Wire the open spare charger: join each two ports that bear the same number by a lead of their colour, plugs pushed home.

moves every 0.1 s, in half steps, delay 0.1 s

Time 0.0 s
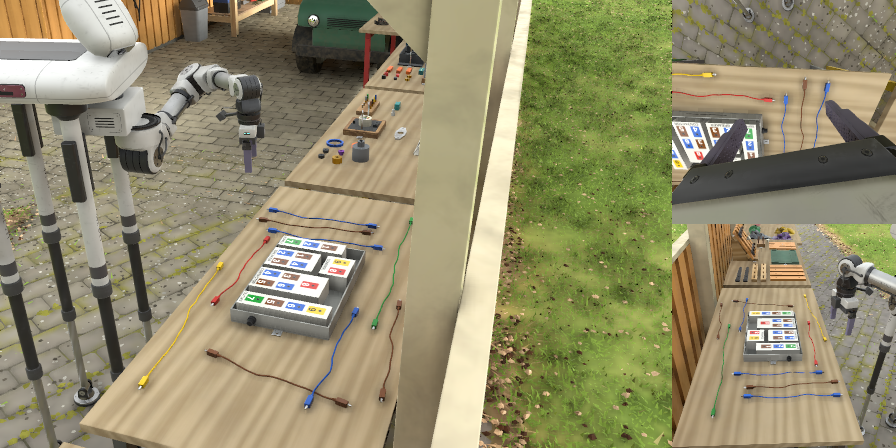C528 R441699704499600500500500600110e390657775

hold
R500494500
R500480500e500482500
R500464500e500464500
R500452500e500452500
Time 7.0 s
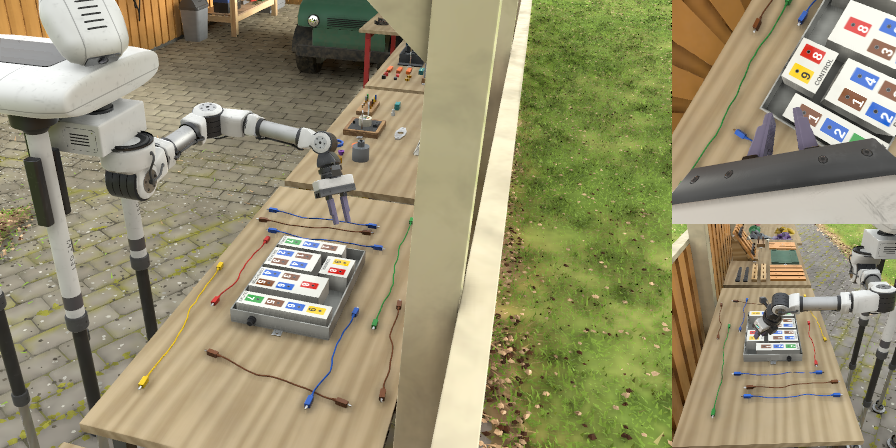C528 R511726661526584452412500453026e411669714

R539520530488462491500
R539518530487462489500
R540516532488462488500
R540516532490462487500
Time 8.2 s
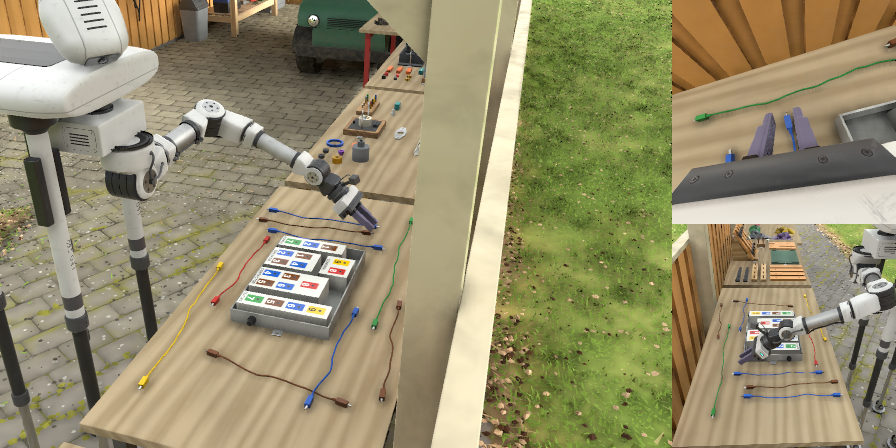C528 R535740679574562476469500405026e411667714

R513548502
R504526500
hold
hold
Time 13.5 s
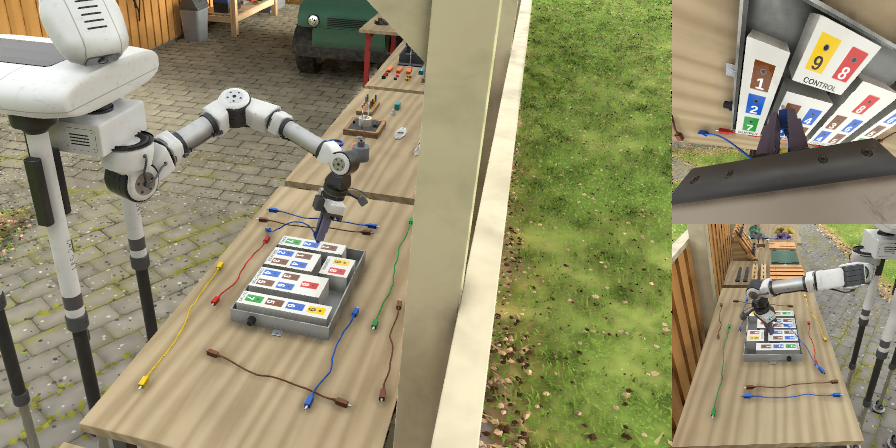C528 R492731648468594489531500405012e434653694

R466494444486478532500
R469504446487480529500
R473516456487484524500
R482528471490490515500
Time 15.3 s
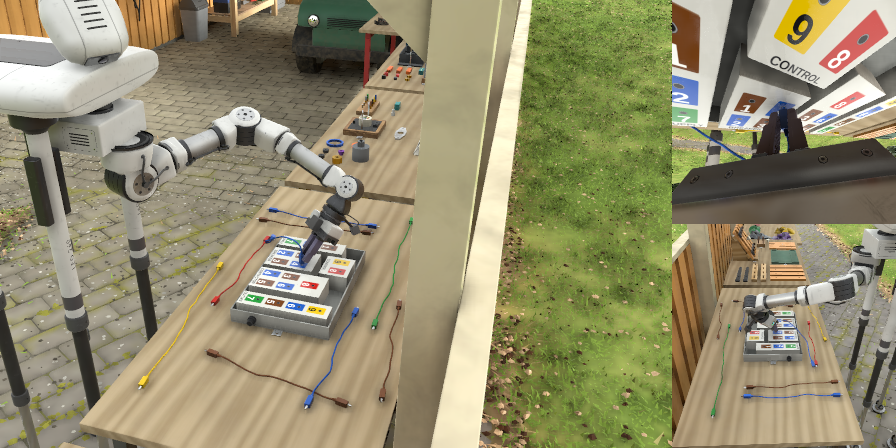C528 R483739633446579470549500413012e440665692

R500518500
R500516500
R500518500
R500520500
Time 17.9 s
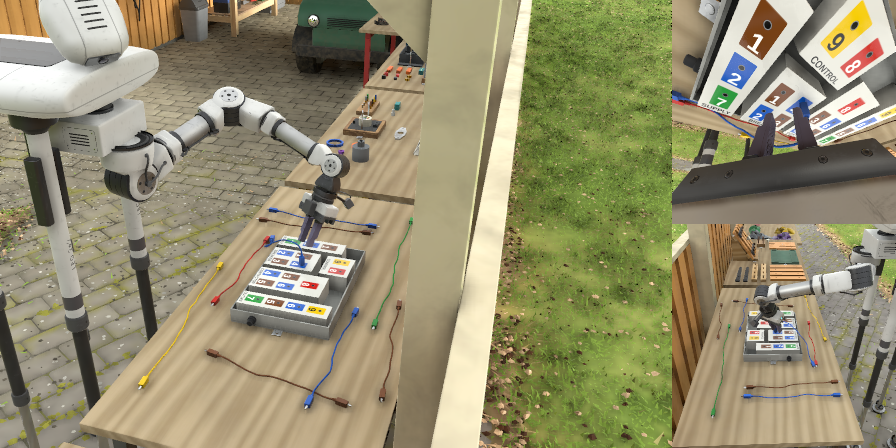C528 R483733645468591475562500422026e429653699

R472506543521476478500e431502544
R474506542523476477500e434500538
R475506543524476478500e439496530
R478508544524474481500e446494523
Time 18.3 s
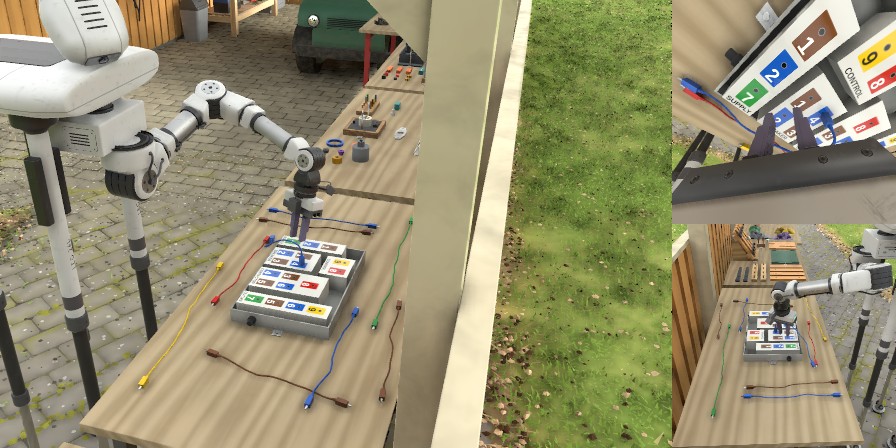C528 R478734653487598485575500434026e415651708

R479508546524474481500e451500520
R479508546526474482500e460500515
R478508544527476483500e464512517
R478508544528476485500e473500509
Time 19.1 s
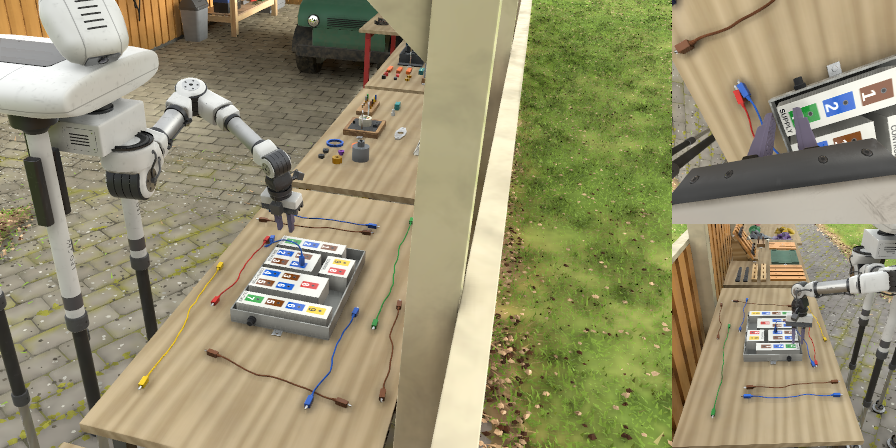C528 R468737671508597522593500464026e399651714

R472496543531476490500e498510504
R468494540531474493500e505496497
R468494540532474495500e514482492
R468496540532476495500e519480489
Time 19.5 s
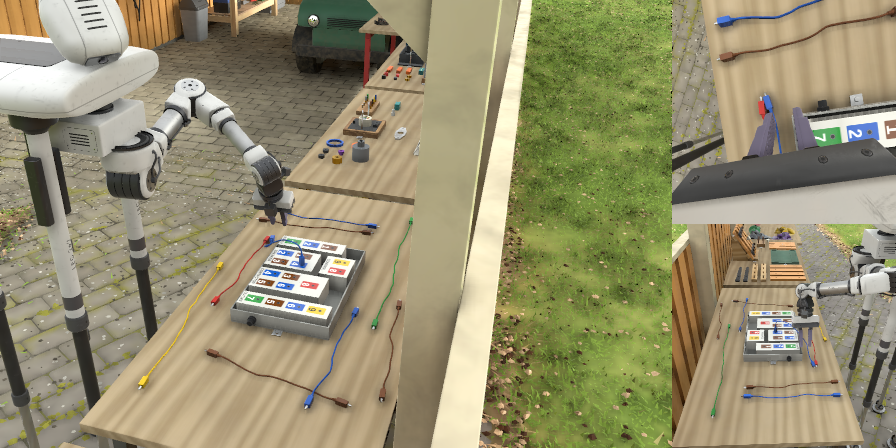C528 R462736680509590543598500481026e398652714

R469504542530476496500
R475532539522482498500
R484556531516488500500
R493560519
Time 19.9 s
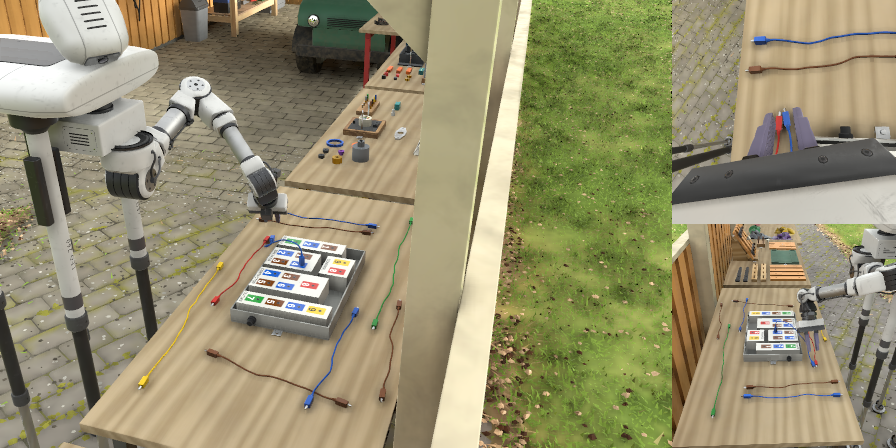C528 R457739687503580560600500495026e402650713

R497546511503498501500
R500526504
hold
hold
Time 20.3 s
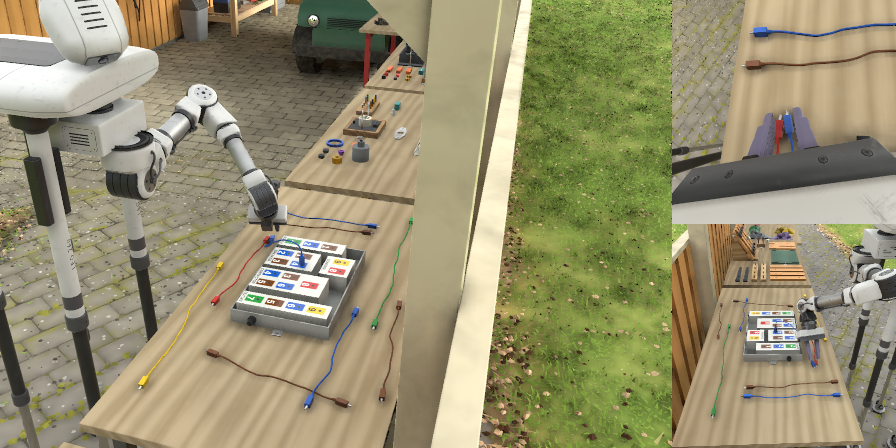C528 R456747690502579562600500497026e405656713

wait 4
R499500498
hold
hold
hold
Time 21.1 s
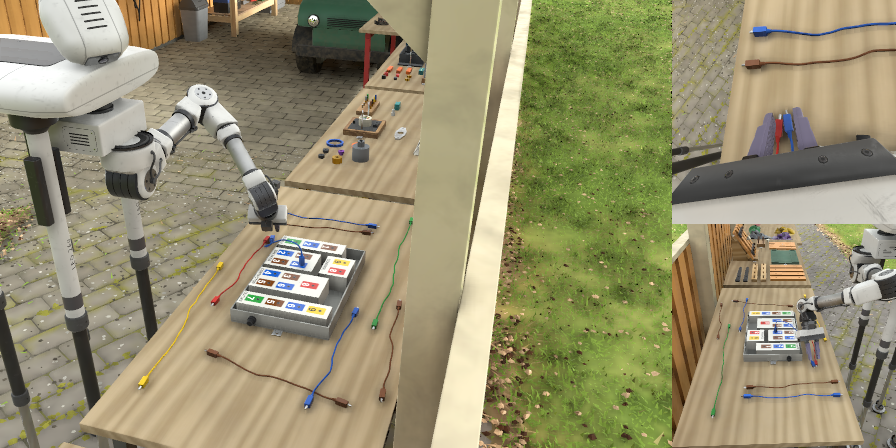C528 R456747689502579562600500497026e406656713

R502514499498502501500
R502528496494504501500
R501536495491504501500
R500532496493504500500
R499520498496502500500
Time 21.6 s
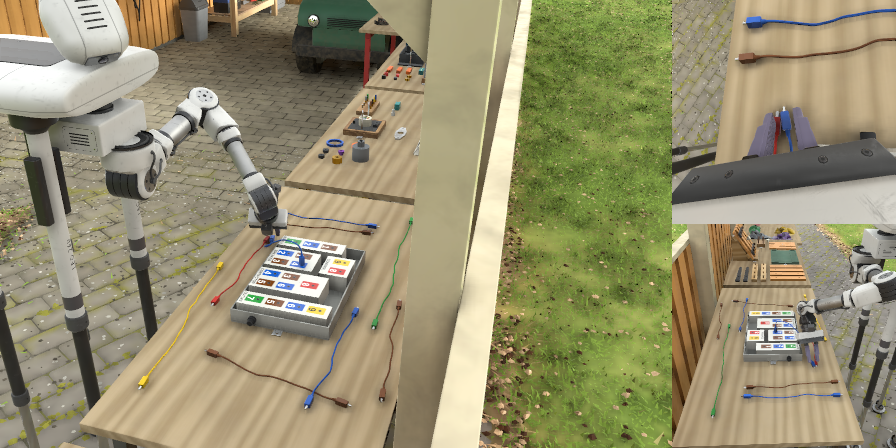C528 R456752689503581559600500495026e406659714

R499514498497500499474
hold
R500514500497500499500
hold
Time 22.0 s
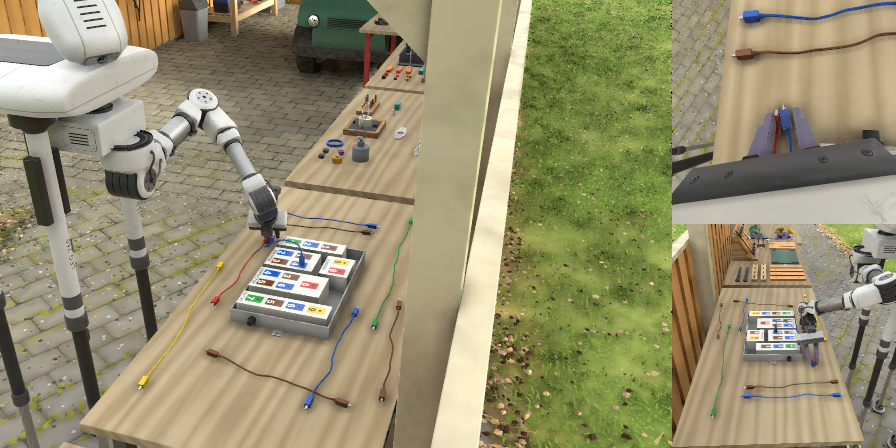C528 R456752688503581558600500494026e406660714

hold
hold
hold
hold
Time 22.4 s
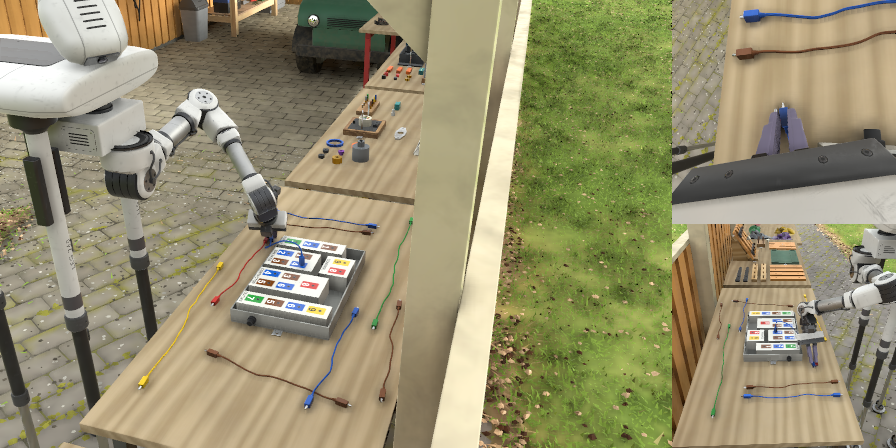C528 R456752688503581558600501494012e405660714

R503500501
R503484498495500499500
R503458486486498499500
R498440471477496500500
R497448457468494501500
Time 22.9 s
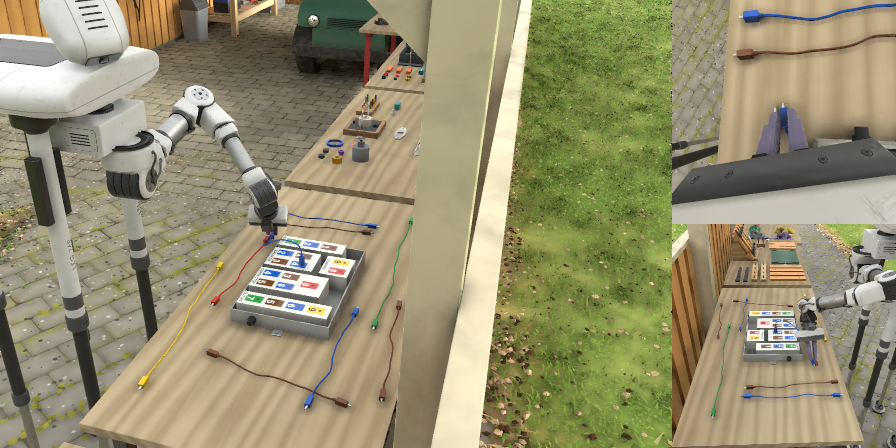C528 R457747686503585553600500495012e403657715

R498468450463494501500
R500480446461492501500
R499482444461492501500
R500482442462492500500
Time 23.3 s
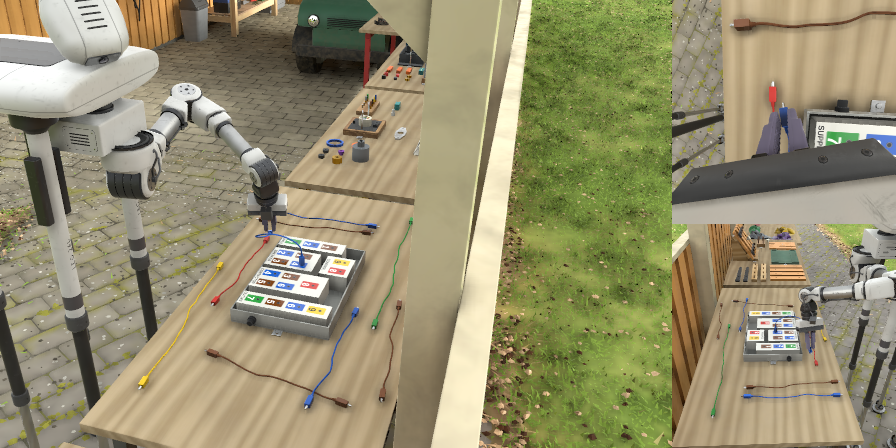C528 R456740676501595530600499500012e394656717

R503484440462492500500
R505486439461492498500
R508486436461492498500
R510488435461492498500
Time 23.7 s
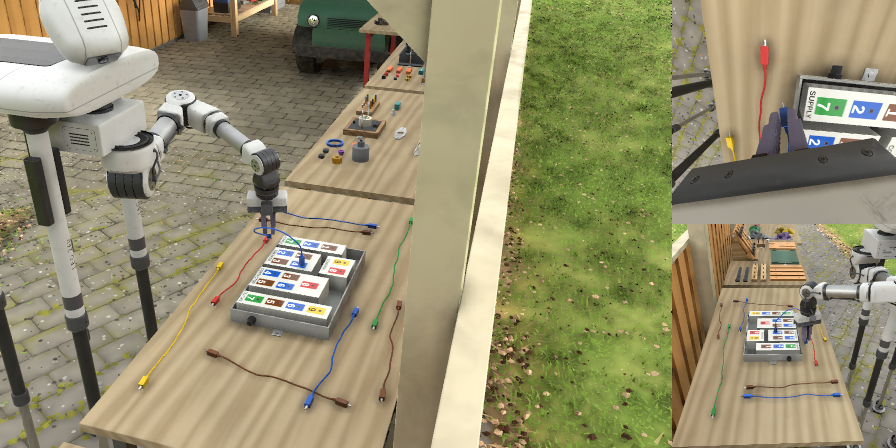C528 R457737664501600504600499506012e390661719

R512490434461492498500
R513492433460492496500
R513492433462492495500
R513490433462492495500
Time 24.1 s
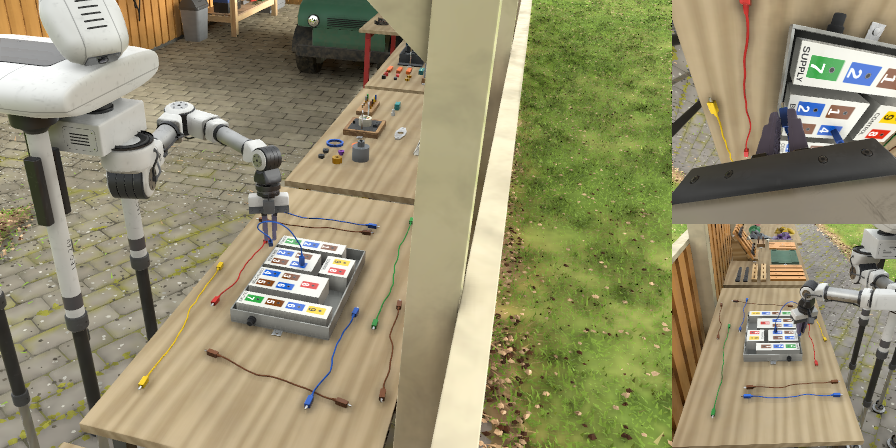C528 R459735651503597477599499512012e388671720

R512490432462492495500
R512492432462490495500
R512494432464490494500
R512494434463492492500
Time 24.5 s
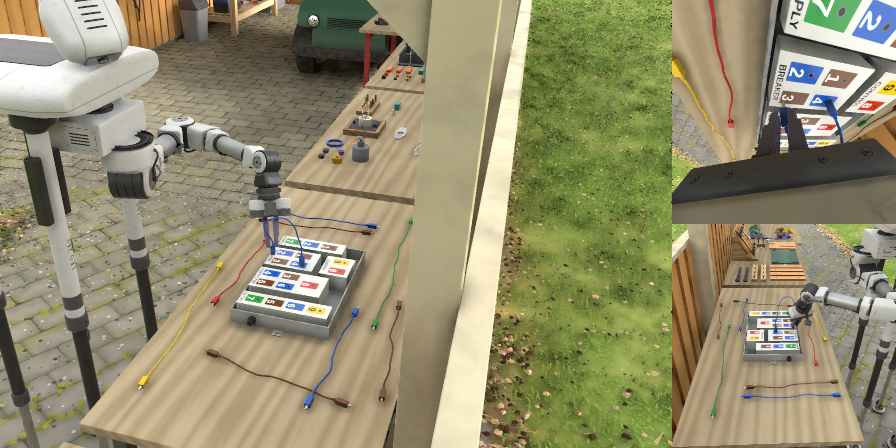C528 R462733637509588453598500518012e387682721

R513494436463492492500e490574492
R511506442467492492500e488578488
R509518450473492493500
R505530469484496496500
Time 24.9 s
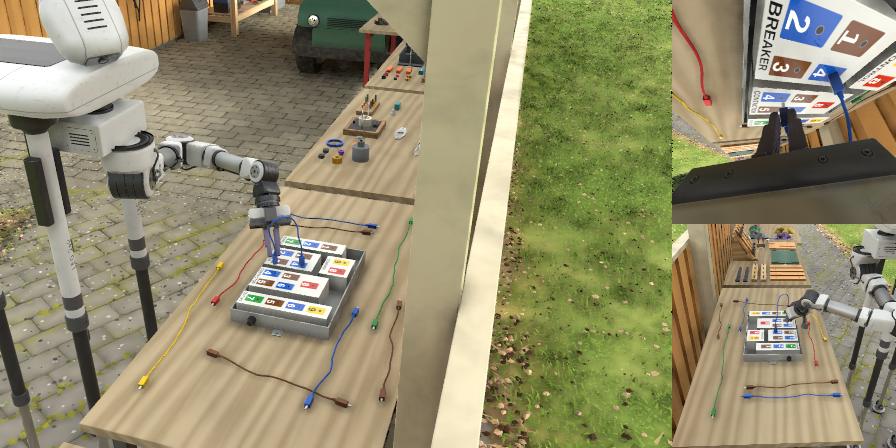C528 R465733625516574435597500524012e386696719

R502532487
R502522499
R501510502500500500500
hold
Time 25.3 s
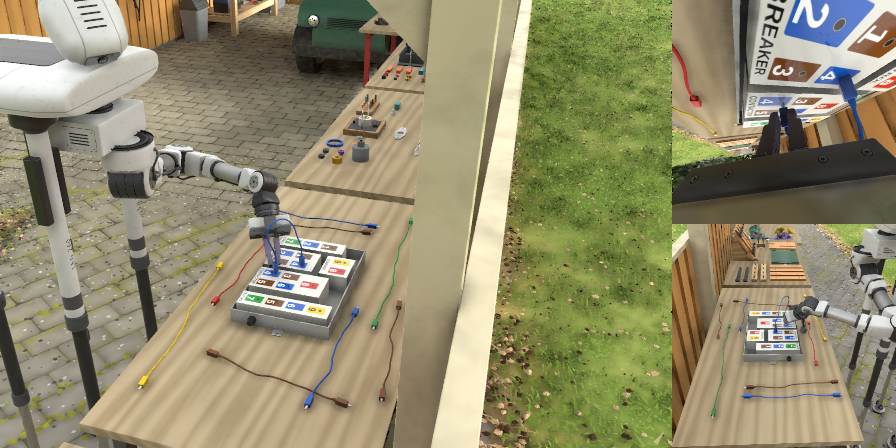C528 R465736622518569430597500525012e384703718

hold
hold
R499504503501500502500
R499500505
R497500507498500501500
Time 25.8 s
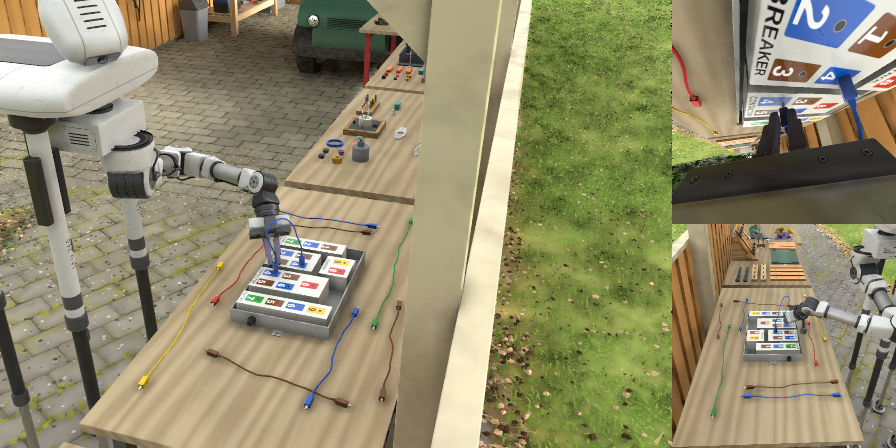C528 R465736622518568429597500525012e383704717

R497498507496500500500
hold
hold
hold
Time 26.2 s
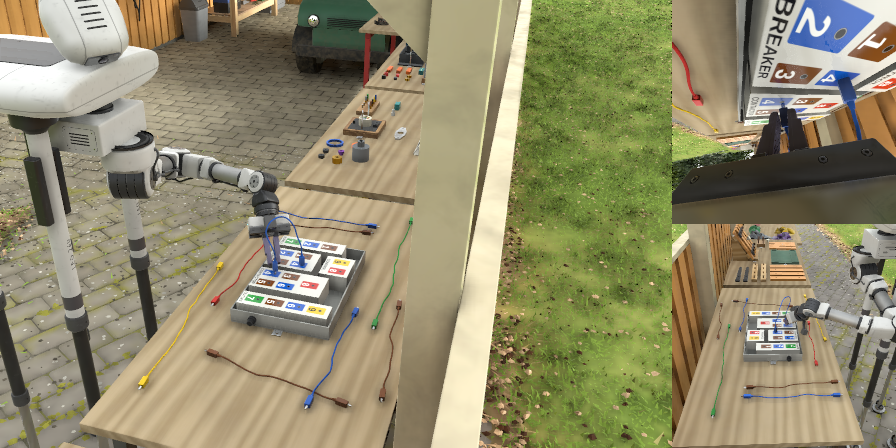C528 R465736623518567428597501525012e381705717

hold
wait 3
R501502497507500500500
R502506492521500504500
R501510490526500505500
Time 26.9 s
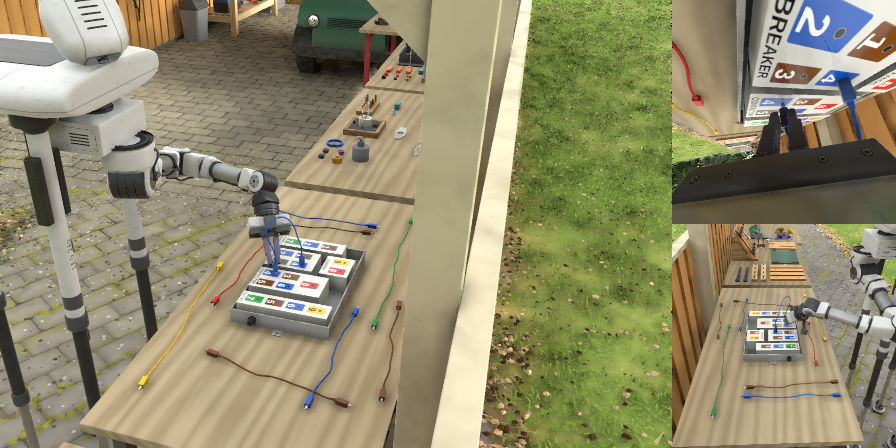C528 R465736622518569430597500525012e382704717

R500512493
R501516497505500501500
R502520499
R502522499
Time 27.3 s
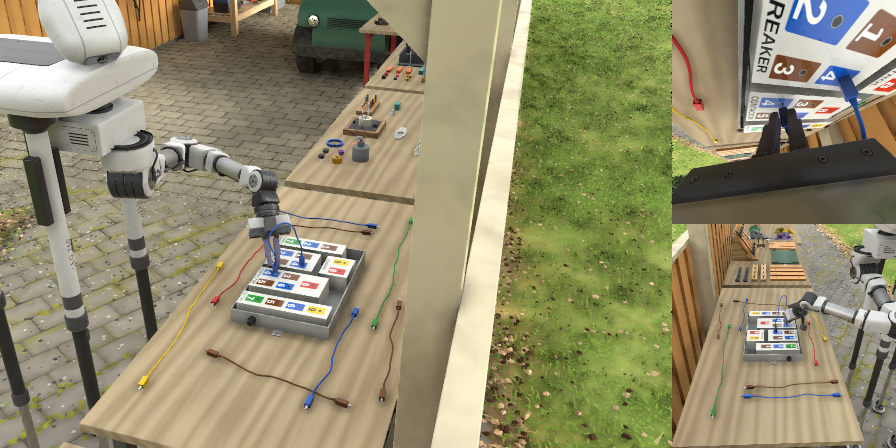C528 R465737622517575437597499525012e388697719

hold
R500524500
hold
hold
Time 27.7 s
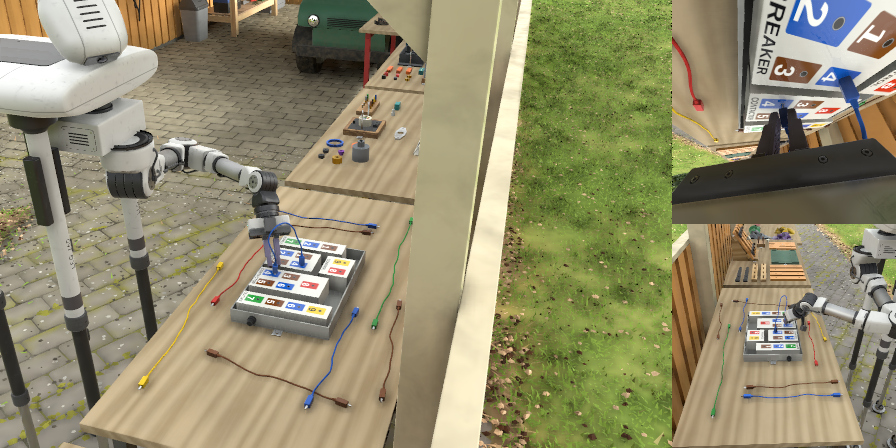C528 R465738622517575436597499525012e388698718

R501522497
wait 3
R502502499503500501500
R501500497504500502500
R501502497498500501500
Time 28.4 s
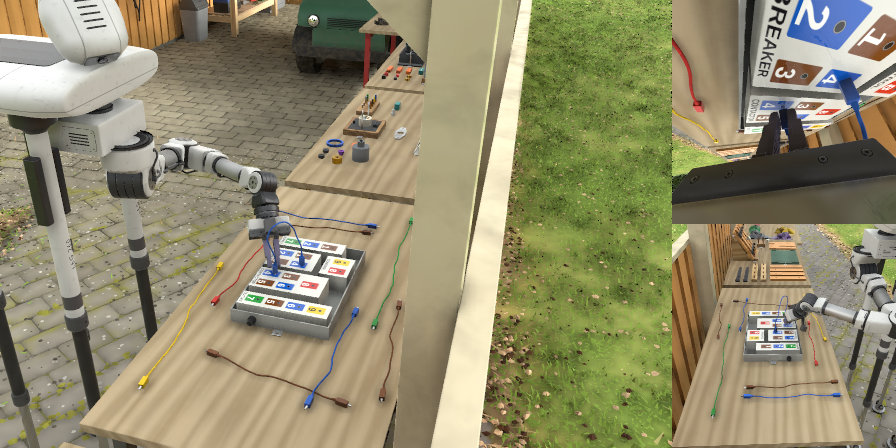C528 R465738622517575437597499525012e388698718

R502502499492500498500
R501502502481500495500
R499504503475500494500
R499504503477500493500
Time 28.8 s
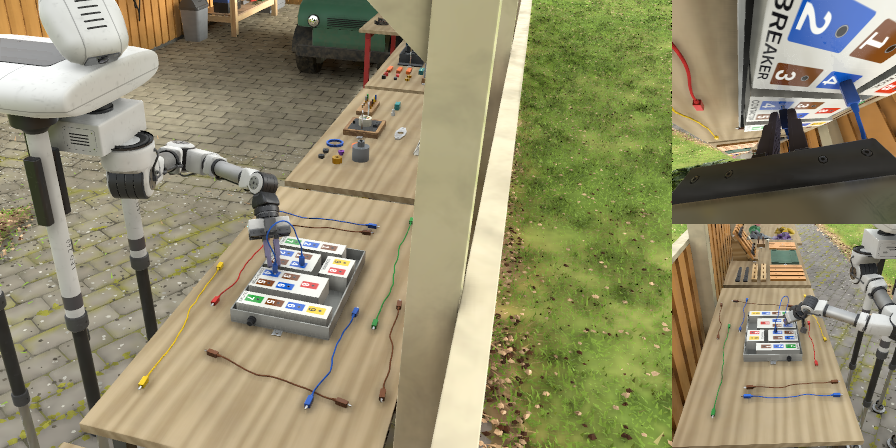C528 R465738622518570431597500525012e385700718

R499504503484500496500
R499502503492500498500
hold
R500502500
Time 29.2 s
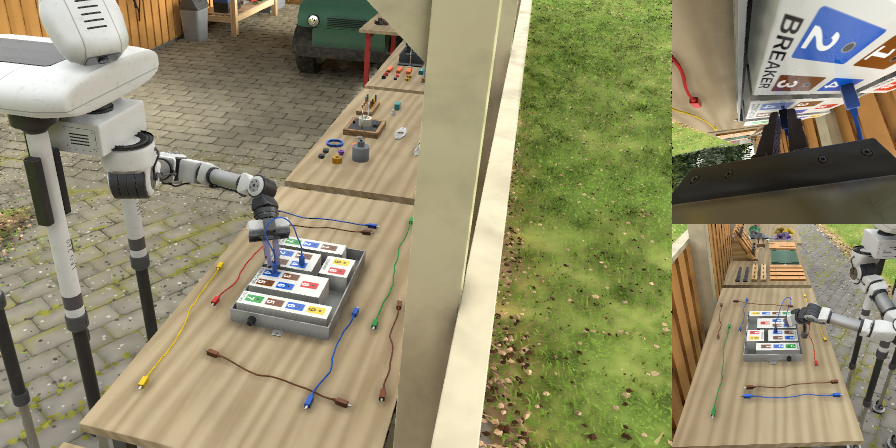C528 R465738622520562424597500525012e378708716

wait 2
R500504500
R500510500
R500516500
R500516500
R500516500
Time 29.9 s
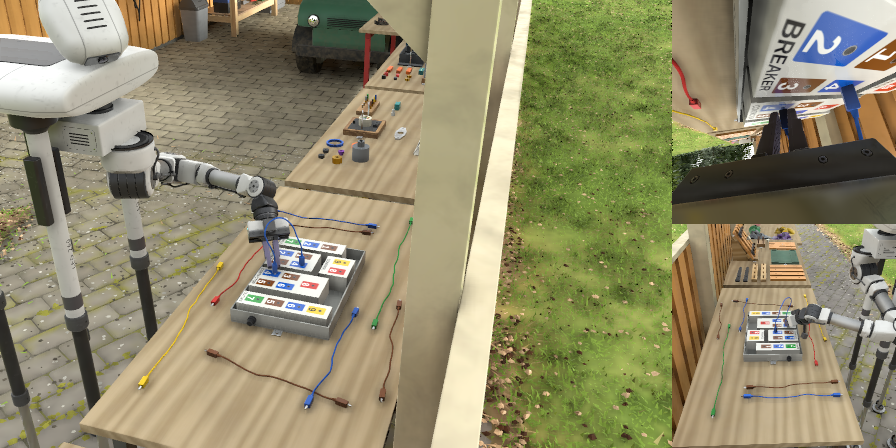C528 R465739623520562424597499525012e378709716

R500514500
R500516500
R500518500
R500520500
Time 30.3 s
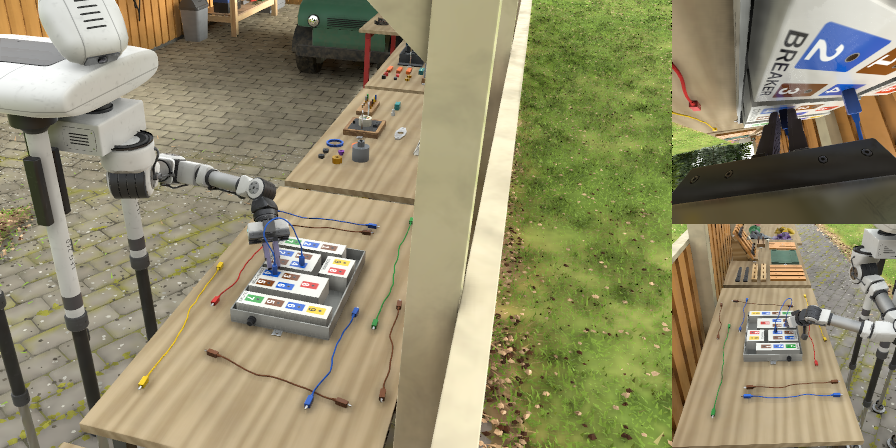C528 R465739623520561423597499525012e377710716

R500522500
hold
R500522500
hold
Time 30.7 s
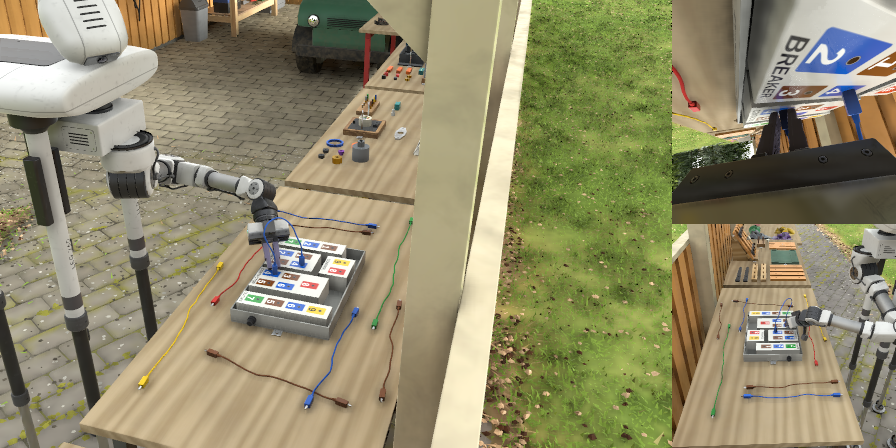C528 R465740623521560423597499525012e377711715

hold
hold
R500500500503500501500
R500500500507500503514
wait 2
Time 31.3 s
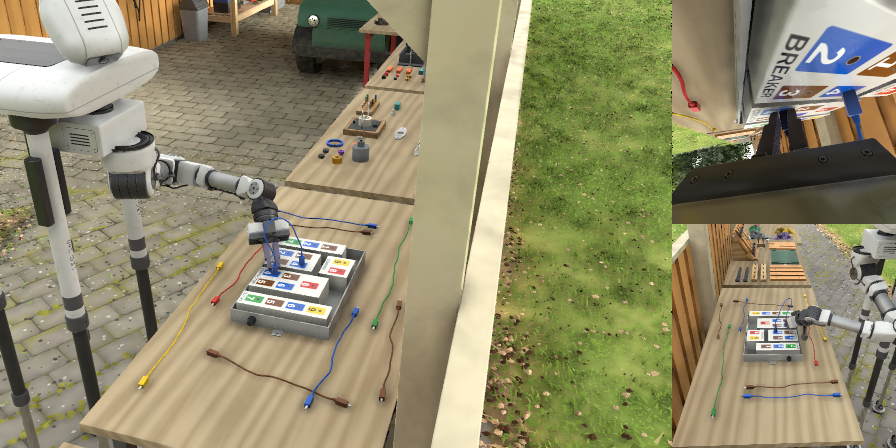C528 R465740623520562424597500525012e377710716

hold
hold
hold
R498498501
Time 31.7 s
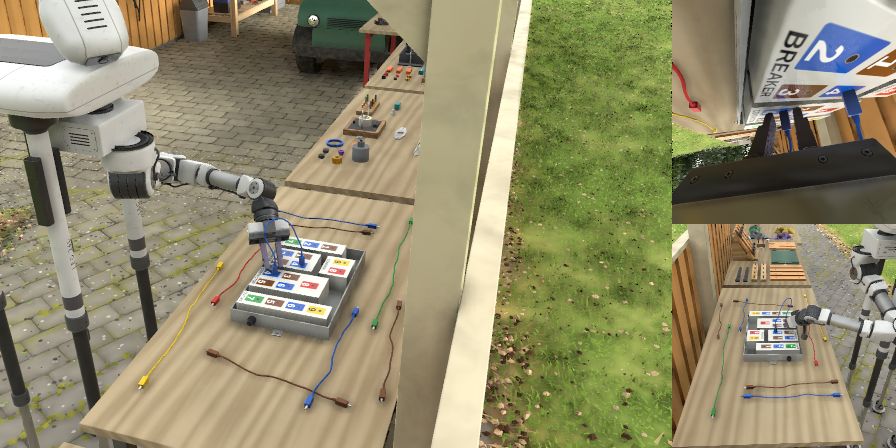C528 R465740623520562424597500525026e378709716

R497492507505500501500
R496482516511500503500
R494468532522500505500
R495456550530500507500
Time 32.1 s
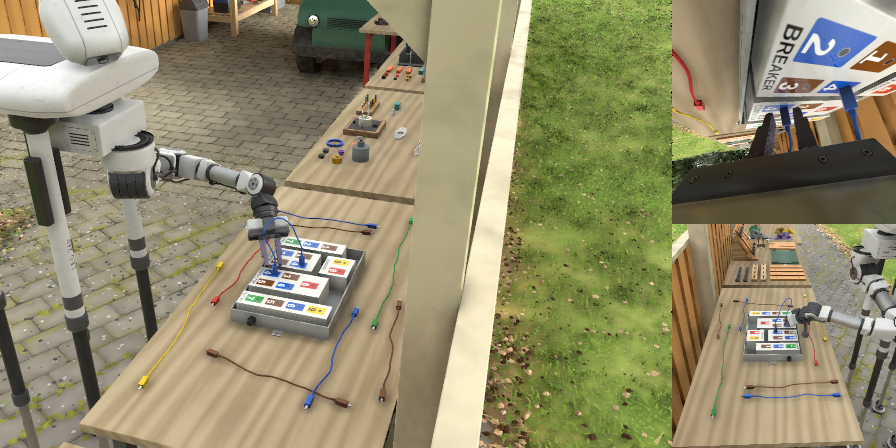C528 R464738625519566428597500525026e378705717

R512458570536504506500
R536470586535508504500
R556482592536510501500e546432502
R568490585536510501500e559438497
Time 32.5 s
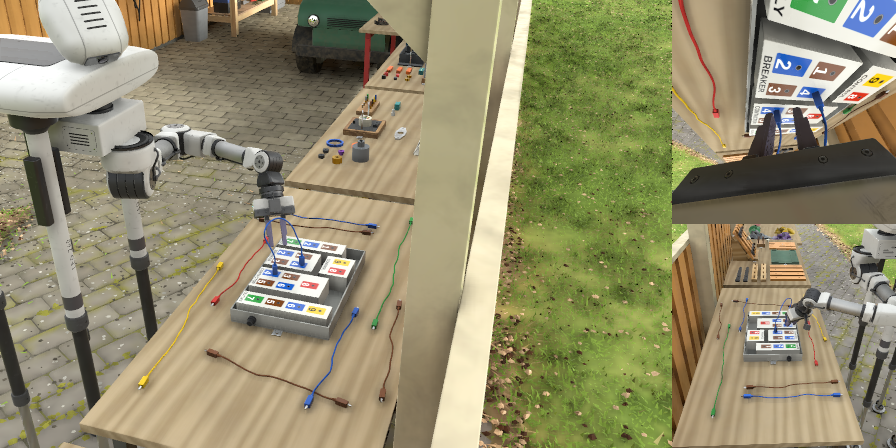C528 R468731640514583446598498522026e383688721

R579494560539508499500e583434487
R586500530540504501500e603434477
R593500495542502500500e622434461
R594504471541502498500
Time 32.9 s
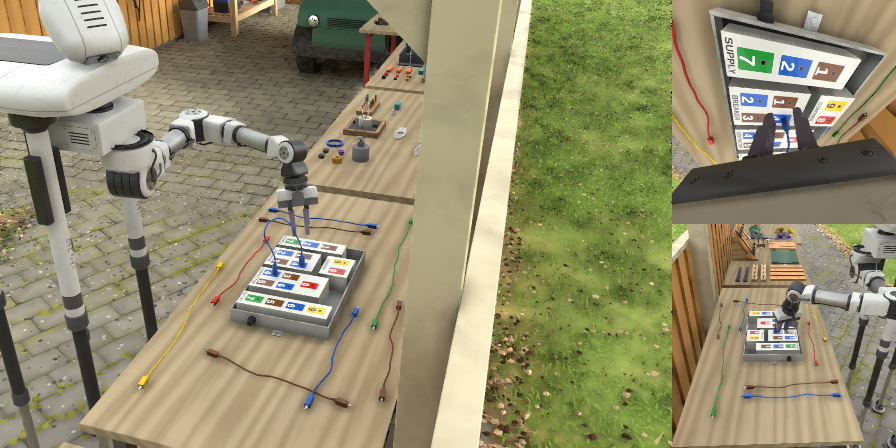C528 R484729650511594469599494516026e399675718

R595506452541502498500
R596504442539500499500
R591506435539502499500
R588508430538504498500
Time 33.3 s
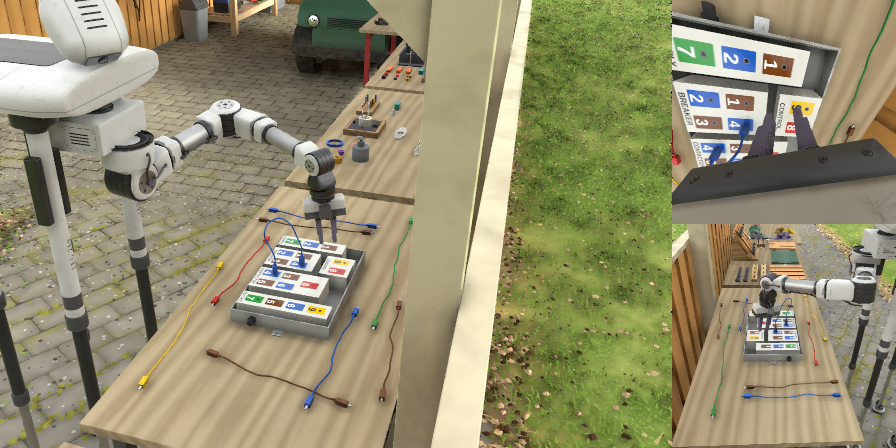C528 R503731641510599496599490512026e426663704

R587508428538506498500
R585508427537508496500
R584510426537508496500
R582510424537508496500
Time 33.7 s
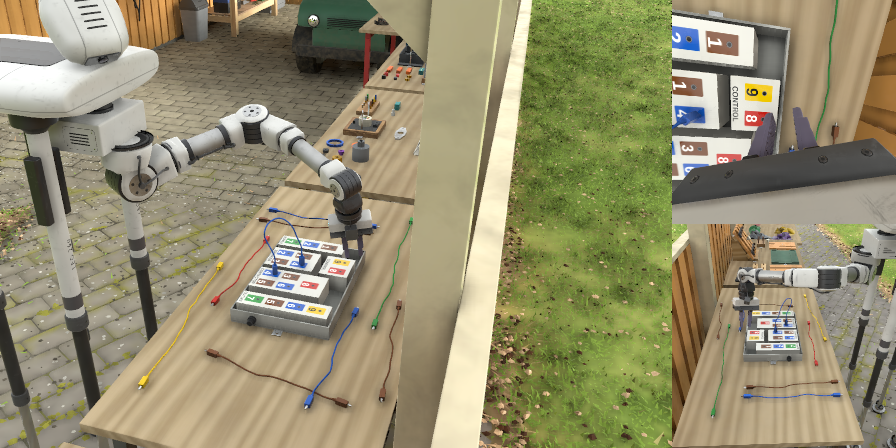C528 R520732627512597521599487504026e449659680

R581510422537510496500
R581510422536510494500
R579516426535510493500
R574524434533508492500
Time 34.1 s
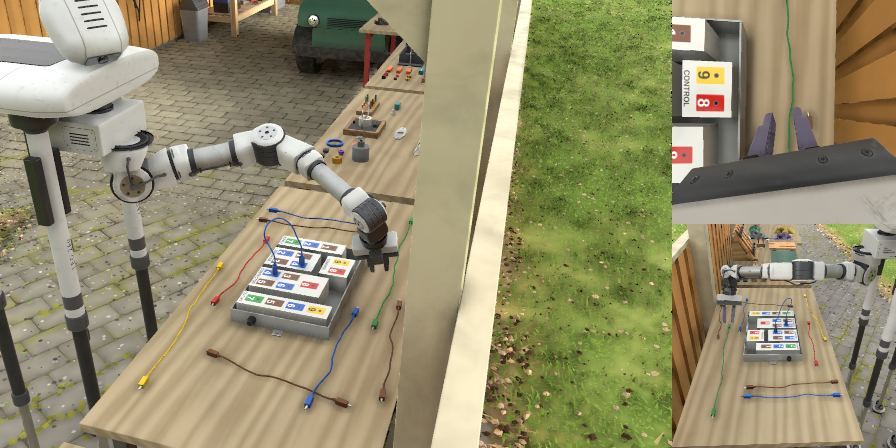C528 R537733612517588544599484494026e462662650

R558546453525508494500
R538564477517506497500
R520566497
R510552505
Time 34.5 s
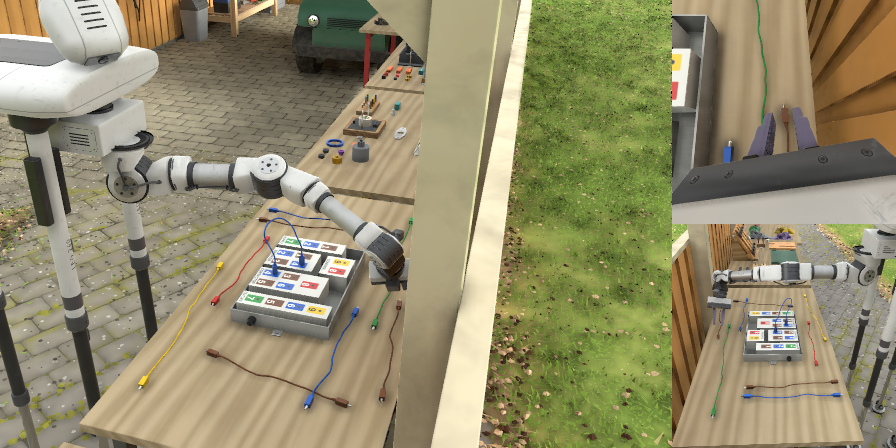C528 R547742604521580557598483487026e465672625

R503528505
hold
hold
hold
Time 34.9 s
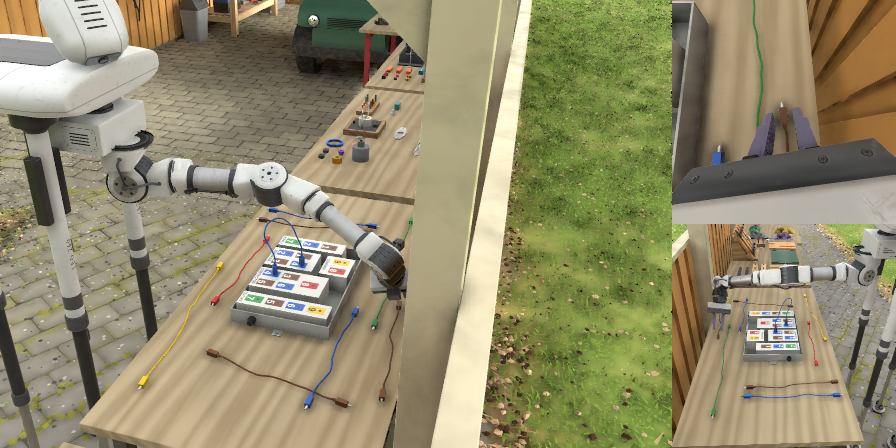C528 R548747604522580557598483487026e465677623

hold
R500514504500502500500
R502528508500506500500
R502538511500506500500
R503534510500506500500
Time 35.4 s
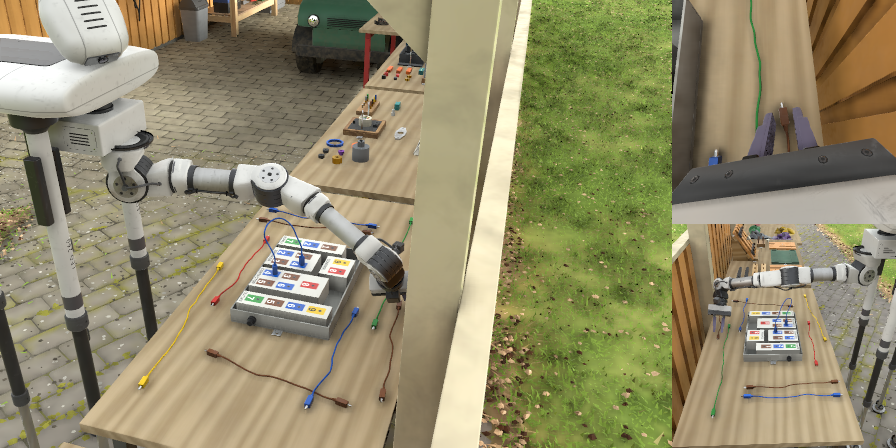C528 R548751605523580556597483484026e465678624

R501522506
hold
hold
R500498500500502500474
hold
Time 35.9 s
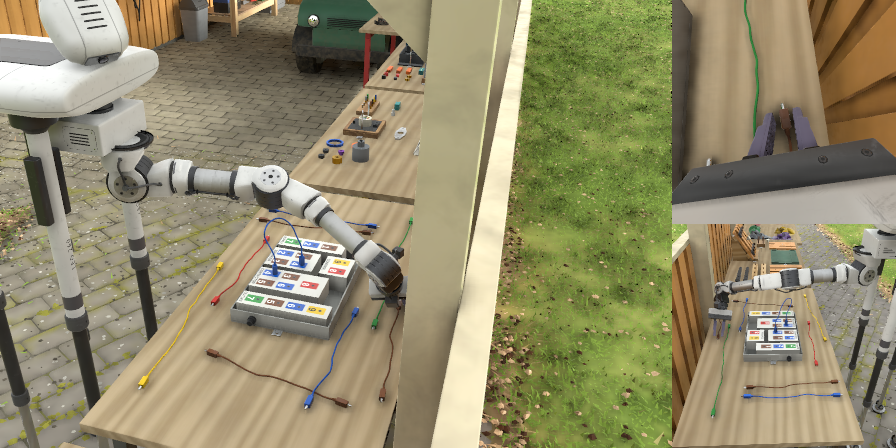C528 R548755606524580556597483483026e465680625

R500500500
hold
hold
hold
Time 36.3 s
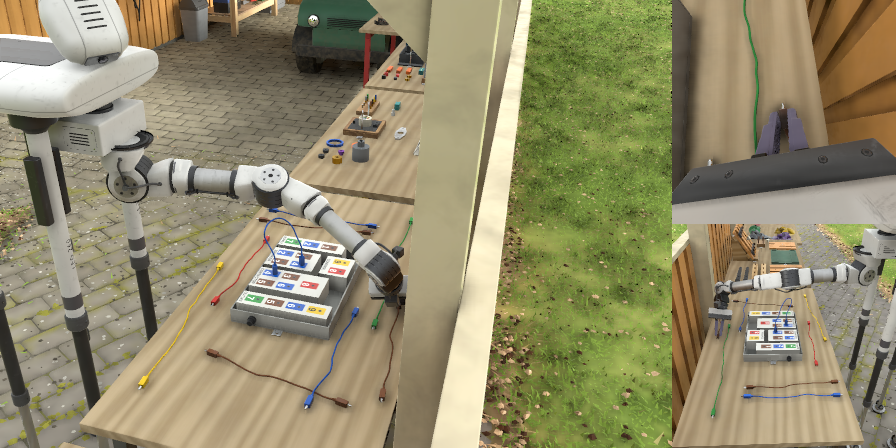C528 R548754606525580555597483482012e465680625

hold
hold
R497490499500500504500
R497476502500500512500
R491450512499502522500
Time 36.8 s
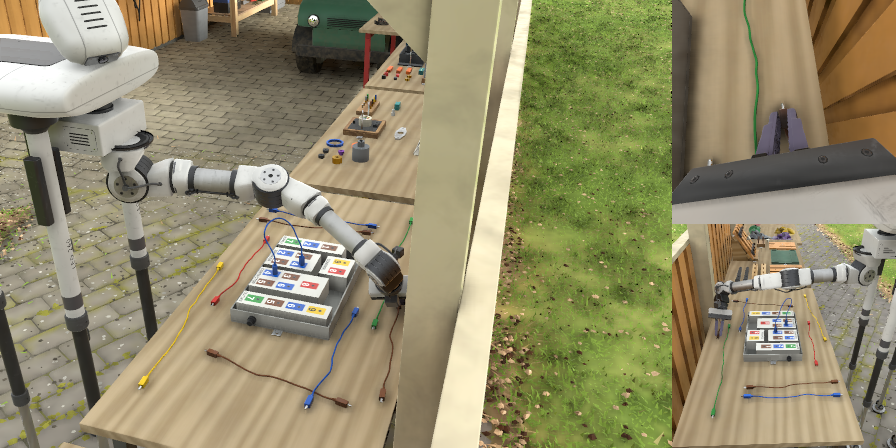C528 R548754606524580555597484482012e465679625

R480434529493504527500
R469434554484508524500
R461448578474512518500
R456460593467514515500
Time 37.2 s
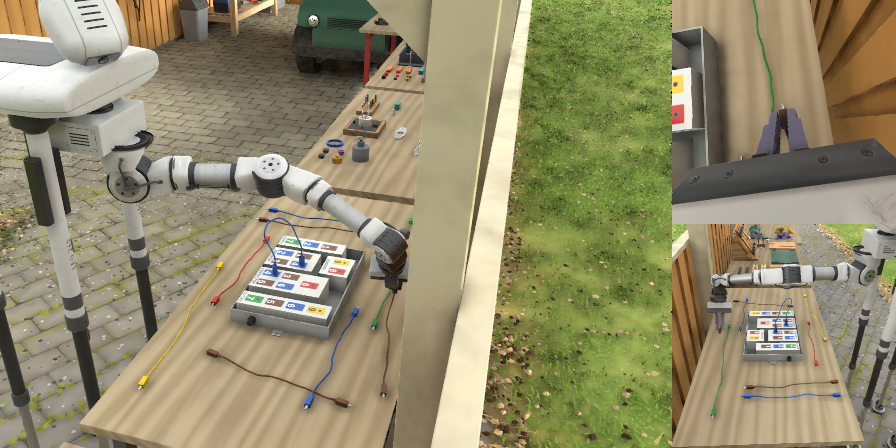C528 R545743611513585551598498479012e465672632

R455464595465514512500
R457466592463514513500
R463466586463514513500
R472466578464514515500
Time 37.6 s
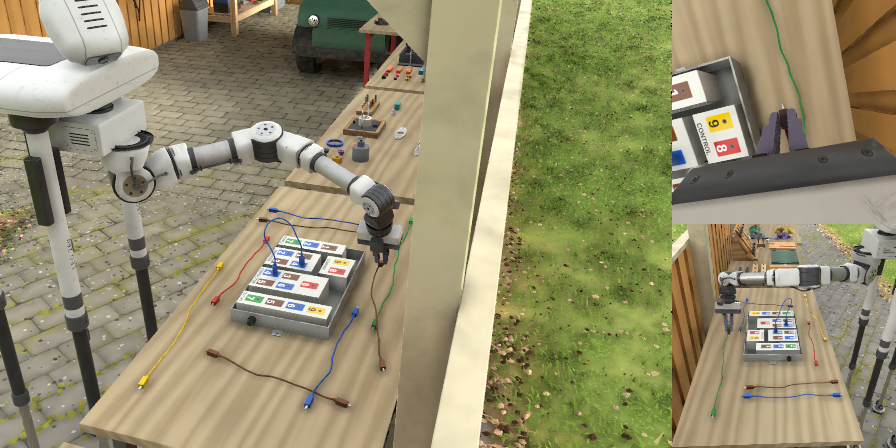C528 R536735629509595529595500470012e458663664

R483466569464514515500
R496464559464514515500
R509464549465516516500
R518466533467518515500
